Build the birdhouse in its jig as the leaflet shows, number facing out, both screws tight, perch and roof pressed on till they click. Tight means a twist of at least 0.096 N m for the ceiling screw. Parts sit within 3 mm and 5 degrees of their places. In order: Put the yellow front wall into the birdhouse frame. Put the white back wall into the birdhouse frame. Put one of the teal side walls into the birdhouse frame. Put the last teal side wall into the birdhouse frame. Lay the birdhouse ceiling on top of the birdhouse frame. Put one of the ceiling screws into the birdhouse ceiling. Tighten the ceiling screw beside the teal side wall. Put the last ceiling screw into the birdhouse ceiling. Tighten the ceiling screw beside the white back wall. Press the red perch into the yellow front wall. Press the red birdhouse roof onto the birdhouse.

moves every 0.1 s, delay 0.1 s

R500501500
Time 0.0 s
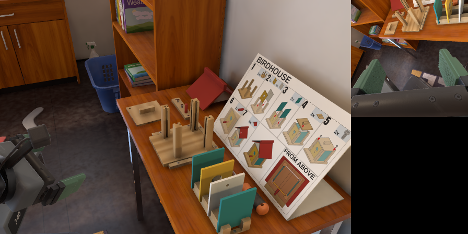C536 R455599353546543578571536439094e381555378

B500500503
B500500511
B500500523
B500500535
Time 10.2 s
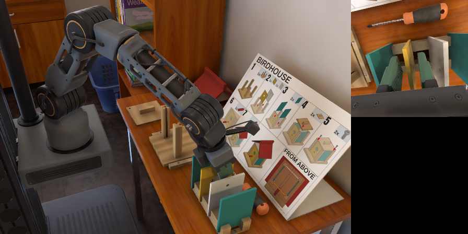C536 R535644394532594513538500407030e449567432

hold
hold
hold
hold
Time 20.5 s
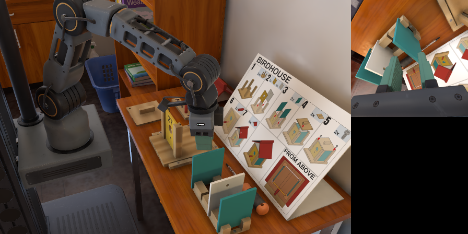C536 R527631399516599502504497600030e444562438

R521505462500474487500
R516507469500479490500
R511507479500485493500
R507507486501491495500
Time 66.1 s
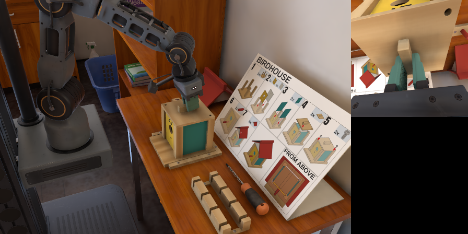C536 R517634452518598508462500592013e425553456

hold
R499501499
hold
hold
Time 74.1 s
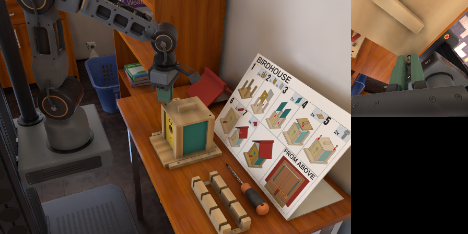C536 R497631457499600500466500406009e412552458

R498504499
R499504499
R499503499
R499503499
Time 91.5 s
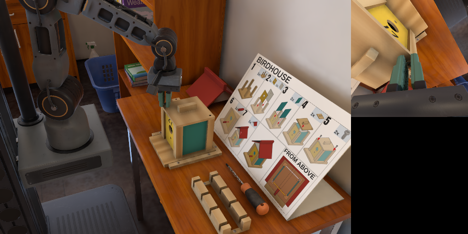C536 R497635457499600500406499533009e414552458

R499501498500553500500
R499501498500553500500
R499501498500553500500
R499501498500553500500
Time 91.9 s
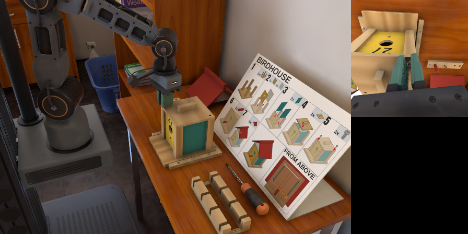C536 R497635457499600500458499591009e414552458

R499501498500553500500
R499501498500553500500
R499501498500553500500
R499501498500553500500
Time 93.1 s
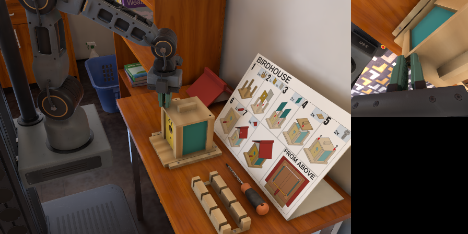C536 R497635457499600501595501469009e414552458

R499501498499553500500
R499501498500552500500
R499501498500544499500
R499501498499534500510
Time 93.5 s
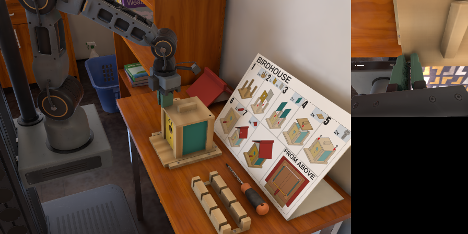C536 R497635457499600500545501411009e414552458

R499501498499519500508
hold
hold
hold
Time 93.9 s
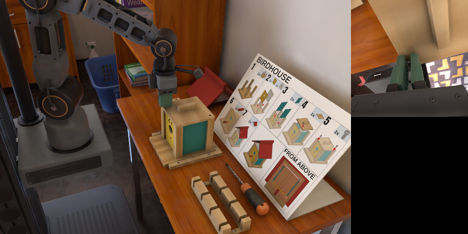C536 R497635457500600500523500403011e413552458

hold
R498500499500498500500
R498500499501487500500
R499500499501473500500
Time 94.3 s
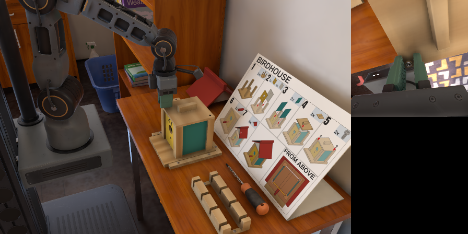C536 R497635457499600500531500405017e413552458

R499500499500460500500
R499500499500451500500
R498500499500449500500
R498501499500448500500
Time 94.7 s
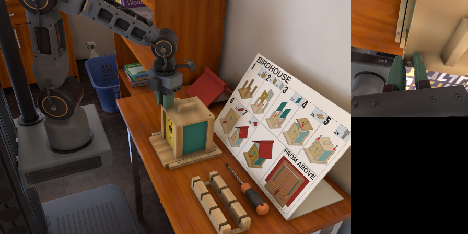C536 R497635457499600500579500439017e414552458

R498501499501447500500
R499500499501447500500
R499500499500448500500
R499500499500447500500
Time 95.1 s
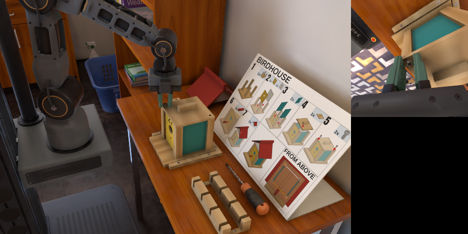C536 R497635457499600500599501514017e414552458

R498501499500448500500
R498501498501447500500
R499500499501447500500
R499500499500447500500
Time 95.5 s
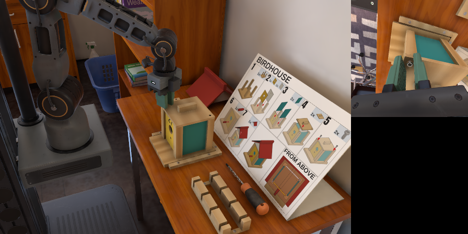C536 R497635457499600501550500587017e414552458

R498500499500448500500
R498500498500447500500
R499500498500448500500
R499501499500447500500
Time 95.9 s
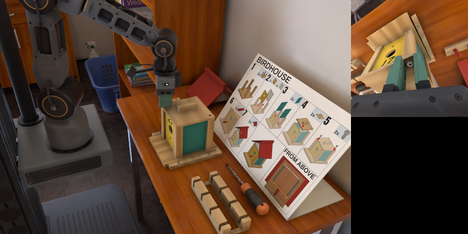C536 R497635457499600500472500596017e414552458

R498501499501447500500
R498501499501448500500
R499500499500448500500
R499500499500447500500
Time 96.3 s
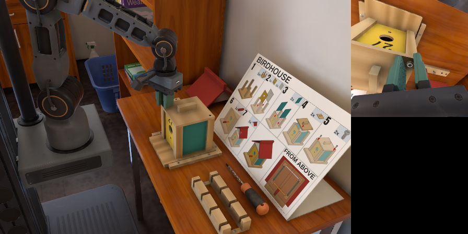C536 R497635457499600500412499547017e414552458

R498500499500447500500
R498500499500447499500
R499500499501448499500
R499500499501447500500
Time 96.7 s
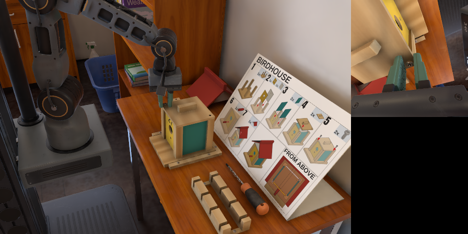C536 R497635457499600499403499478017e413552458

R499501498500448500500
R498501499500450500500
R498500499500457500500
R499500499500466500500
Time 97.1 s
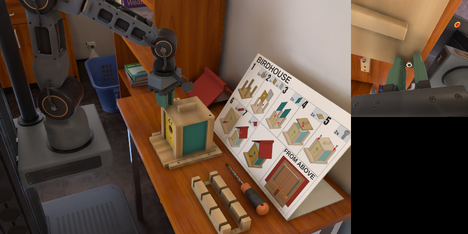C536 R497635457499600500446499416017e414552458

R499500499500481500500
hold
hold
R498500499501500499500
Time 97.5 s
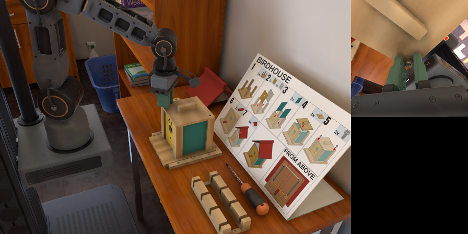C536 R497635457499600499467499405017e414552458

R498500499501500500483
hold
hold
hold
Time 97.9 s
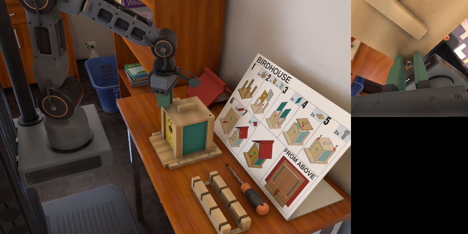C536 R497635457499600500467500405011e413552458

hold
hold
R499501498500502499500
R499501498500513499500
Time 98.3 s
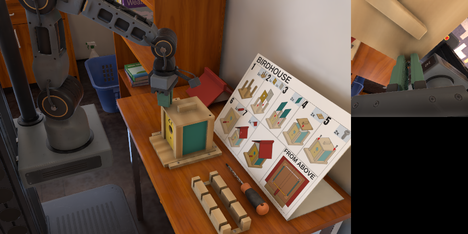C536 R497635457499600500467500406009e413552458

R499501498500527500500
R499501498500540500500
R499501498500549500500
R498501498500552500500
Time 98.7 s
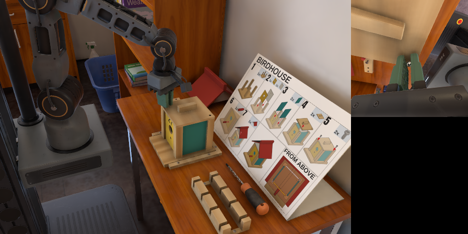C536 R497635457500600500428500431009e413552458

R498501498500552500500
R498501498500552501500
R498501498500553501500
R498501498499553501500
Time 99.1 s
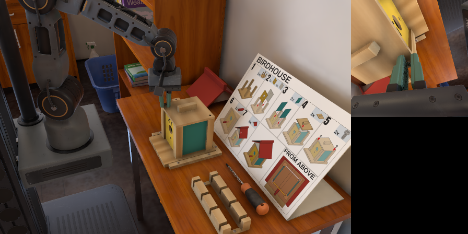C536 R497635457499600500401499513009e413552458

R498501498499553501500
R498501498500553500500
R498501498500554500500
R498501498500553500500
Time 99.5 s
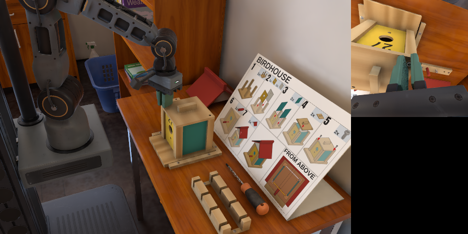C536 R497635457499600500433499574009e413552458

R499501498500553501500
R498501498500553501500
R498501498500553500500
R498501498499553500500
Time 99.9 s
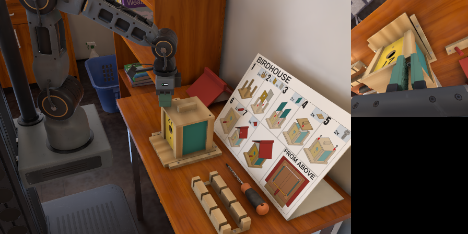C536 R497635457499600500506500600009e414552458

R498501498499553500500
R499501498500553501500
R499501498500553501500
R499501498500554500500
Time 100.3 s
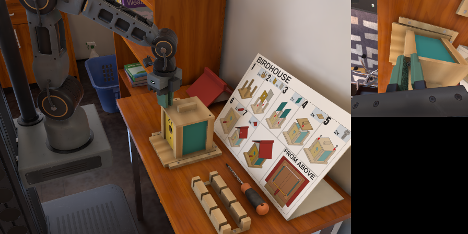C536 R497635457498600501582501557009e414552458

R499501498499554500500
R499501498499553500500
R499501498500552500500
R499501498500554500500
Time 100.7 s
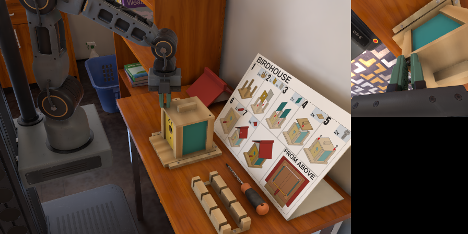C536 R497635457499600501599501490009e414552458

R499501498499553500500
R499501498499553500500
R499501498500552500500
R499501498500544500500
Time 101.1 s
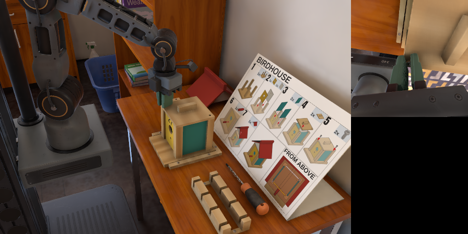C536 R497635457499600501561501421009e414552458

R499501498500533500510
R499501498500519500508
hold
hold
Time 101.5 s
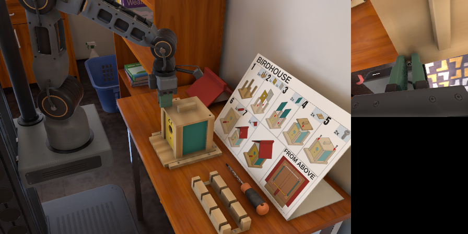C536 R497635457499600501525501403016e413552458

R498500499500498500500
R498500499500487500500
R499500499500474500500
R499501499500461500500
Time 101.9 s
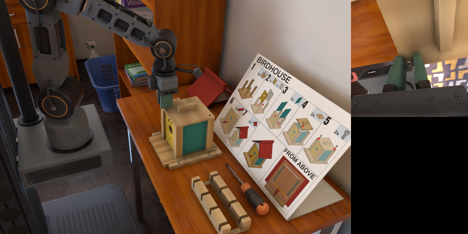C536 R497635457499600501538501407017e413552458

R499501499500452500500
R498500499501449500500
R498500499501449500500
R498500499500448499500
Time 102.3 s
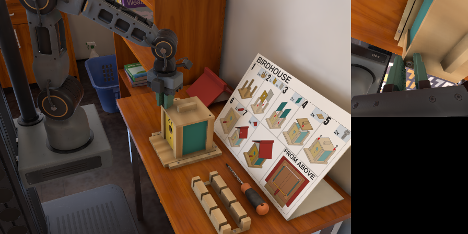C536 R497635457499600501590502455017e414552458

R499501499500448499500
R499500499501448500500
R499500499501448500500
R498500499500448500500
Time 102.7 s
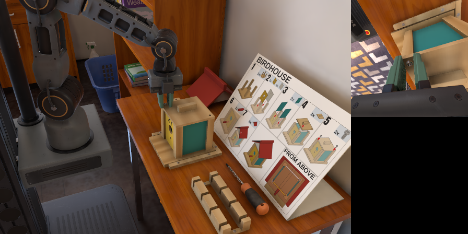C536 R497635457499600501595501532017e414552458

R498501499500448500500
R499501498500449500500
R499500498500448500500
R498500499501448500500
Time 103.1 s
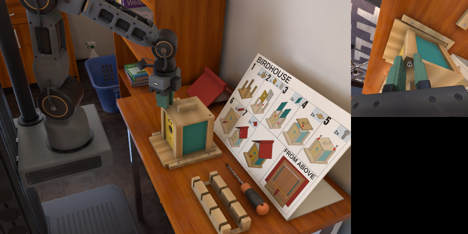C536 R497635457498600500534501594017e414552458

R498500499501448500500
R499501499500448499500
R499500499500448499500
R498500499500449500500
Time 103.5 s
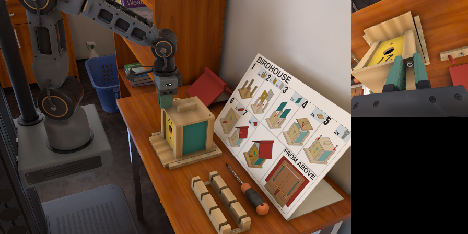C536 R497635457499600500466500594017e414552458

R499500498500449500500
R499501499501448500500
R499500499501448500500
R498500499500448500500
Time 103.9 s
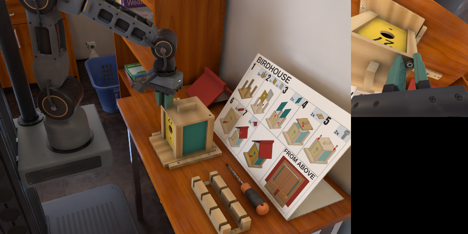C536 R497635457499600500405499532017e414552458

R498500499500450499500
R499501499500457499500
R499500498500467500500
R499500499500481500500
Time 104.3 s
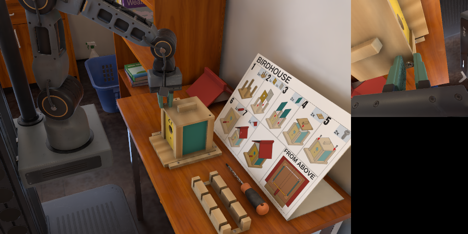C536 R497635457499600500405499469017e413552458

hold
hold
hold
R498500498501500500500
R498500498501500500483
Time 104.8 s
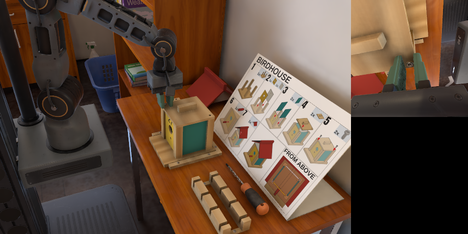C536 R497635457500600500407500464017e413552458

hold
hold
hold
R498501499
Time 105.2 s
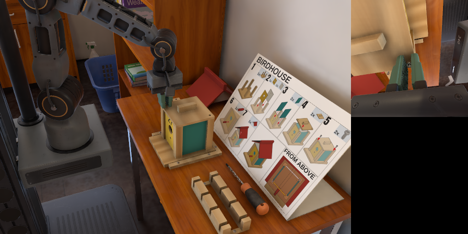C536 R497635457500600501407500464010e413552458

hold
R498501499501502501500
R498501499501513501500
R498501499500526500500
R498501499500539500500
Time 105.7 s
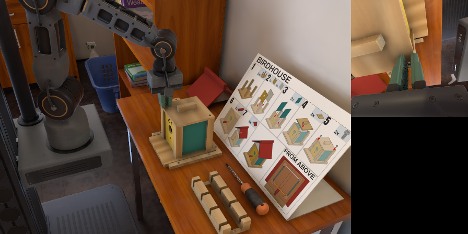C536 R497635457499600501404500472009e414552458

R498501499500547501500
R498501499500550501500
R499501499500550501500
R499501499500552500500
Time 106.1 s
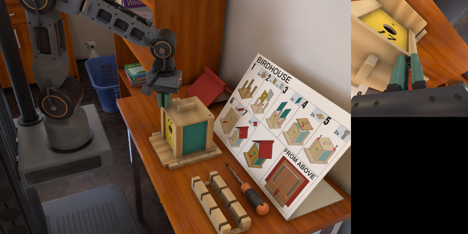C536 R497635457499600501411499546009e413552458

R499501499500552500500
R499501499501551500500
R499501499501550500500
R500501498500542501500
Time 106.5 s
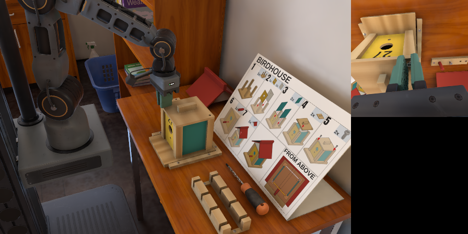C536 R496635457500600501461499592009e413552458

R500501498500532501500
R500501498500518500500
R499501498500506499500
hold
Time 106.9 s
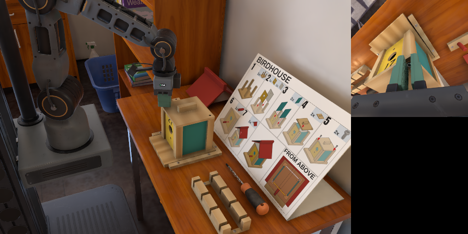C536 R497635457499600501509499600009e413552458

R499501498500500500500
hold
R499501498500500500500
R499501498500504500500
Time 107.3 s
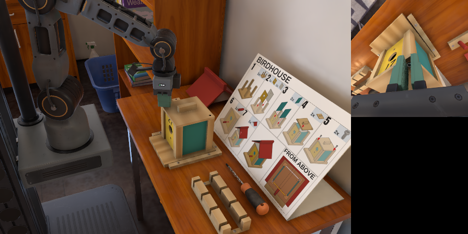C536 R497635457500600501510499599009e413552458

R499501498500509500500
R499501498500513500500
R499501498500516500500
R499501498500517500500
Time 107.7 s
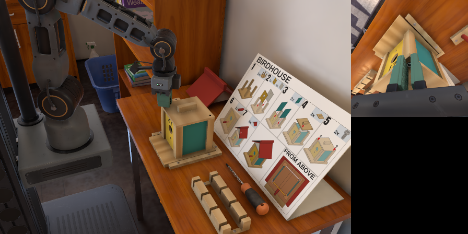C536 R497635457500600501526499597009e413552458

R499501498500517500500
R499501497500517500500
R499501497500518500500
R499501497500518500500
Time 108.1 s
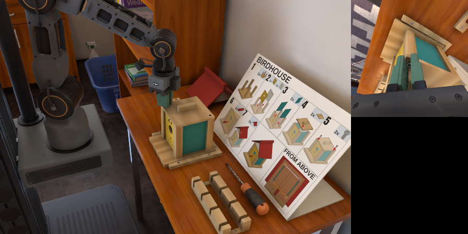C536 R497635457500600501551499586009e413552458

R499501497500517500500
R499501497499513500500
R499501497499508500500
R498501498500506500500
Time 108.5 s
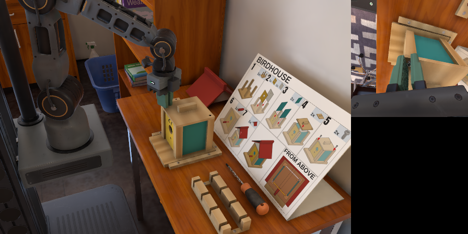C536 R497635457500600501568499573009e413552458

R499501499500498500500 B500500500
hold
hold
hold
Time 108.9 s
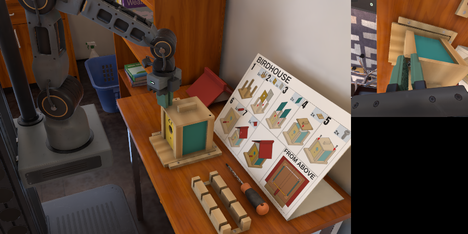C536 R497635457500600501568500573009e413552458

hold
R499501499500507500500
R499501499500516500500
R499501499500523500500
R498501499500528500500
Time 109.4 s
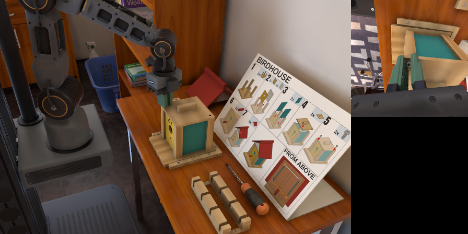C536 R497635457500600501579500561009e413552458

R498501499500530500500
R498501499500530500500
R498501499500530500500
R498501498501531500500
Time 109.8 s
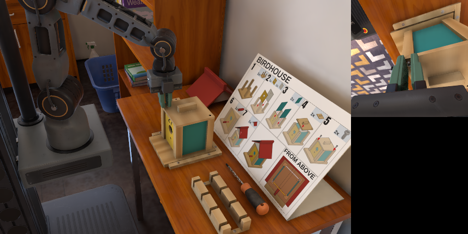C536 R497635457500600500598500521009e413552458

R498501498501530500500
R498501499500530501500
R498501499500531501500
R498501499500530501500
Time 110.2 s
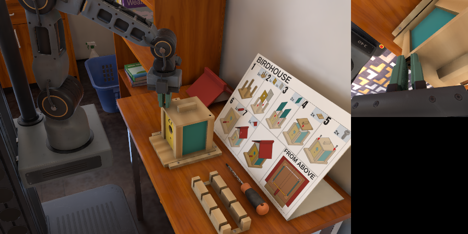C536 R497635457500600500597500475009e413552458

R498501499500530500500
R498501499500530500500
R498501499500525500500
R498501499500519500500
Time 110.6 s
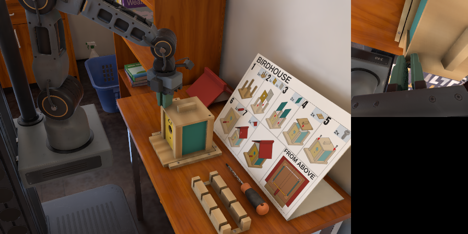C536 R497635457500600500575500433009e413552458

R498501499501511501500
hold
R498501499500500500500
hold
R498501499500500500513
hold
